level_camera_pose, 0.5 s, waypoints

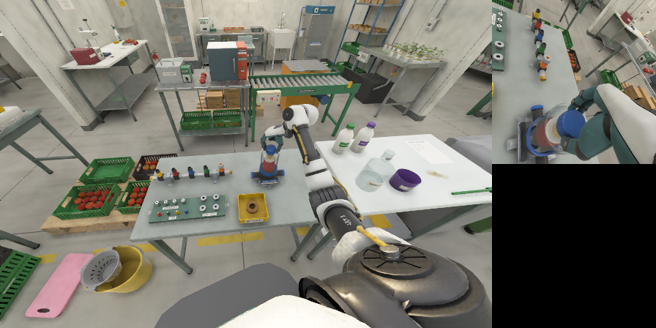R 115 502 577, -1 100 -1, -85 0 52, 40, tips 15 20 124, 24 74 125, 5 75 125, -10 40 60, -21 40 55. Base. Head -22 46. Camera 685, 0 72 69, 100 0 0
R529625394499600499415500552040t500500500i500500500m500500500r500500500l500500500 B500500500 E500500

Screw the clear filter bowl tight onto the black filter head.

R529625394500600500508500600025t504528492i498485497m500484495r500501497l500502497
